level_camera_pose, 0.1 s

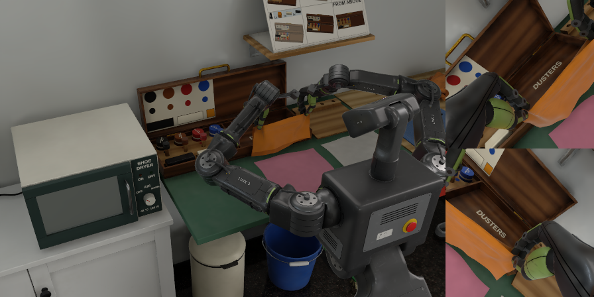R 302 905 1552, -3 100 5, -58 -6 81, 0, tips 17 43 122, 23 56 125, 7 55 124, -10 43 56, -22 42 51. L 125 906 1471, -2 100 7, 20 7 -98, 0, tips 14 -39 125, 24 -50 126, 6 -52 125, -10 -43 56, -22 -42 51. Base. Camera 1056, 0 57 82, 100 0 0
R576726638497600505442494581000t500500500i500500500m500500500r500500500l500500500 L531727618498600507520507402000t500500500i500500500m500500500r500500500l500500500 B500500500

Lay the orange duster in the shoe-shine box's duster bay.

R574729643496600506442493581000t500507498i499495498m500497499l501500501 L529729623498600507520508402000t503483494i497510496m499507497l500500501
